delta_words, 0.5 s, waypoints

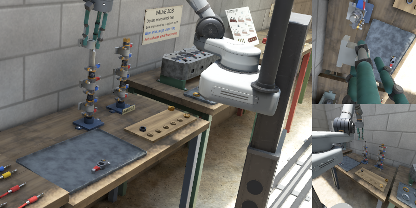R -202 418 1623, -11 99 6, 91 7 42, 43. Base. Camera 812, 4 37 93, 99 -12 0

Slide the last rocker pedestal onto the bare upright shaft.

R right 4 up 35 away 70 tipaway 1 ccw 2 close 4 B500499500
